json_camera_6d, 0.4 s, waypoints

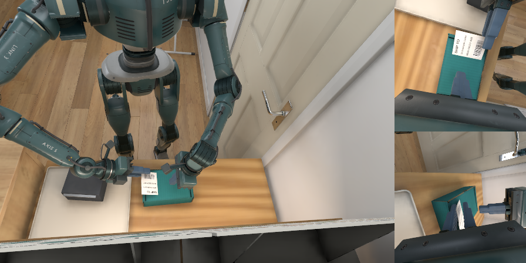R -187 146 828, 74 19 64, 63 -52 -58, 14. L -84 172 806, -48 52 71, -13 -84 52, 0. Base. Camera 875, 16 -54 -83
{"right": {"position": [-0.187, 0.146, 0.828], "rotation": [-0.225, -0.832, 0.507, 0.628, -0.522, -0.577], "gripper": 0.014}, "left": {"position": [-0.084, 0.172, 0.806], "rotation": [-0.866, -0.161, -0.473, -0.130, -0.842, 0.524], "gripper": 0.000}, "base": [0.000, 0.000, 0.000]}

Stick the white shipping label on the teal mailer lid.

{"right": {"position": [-0.186, 0.146, 0.826], "rotation": [-0.226, -0.826, 0.517, 0.579, -0.541, -0.610], "gripper": 0.014}, "left": {"position": [-0.074, 0.172, 0.800], "rotation": [-0.886, -0.139, -0.443, -0.129, -0.843, 0.522], "gripper": 0.000}, "base": [0.000, 0.000, 0.000]}
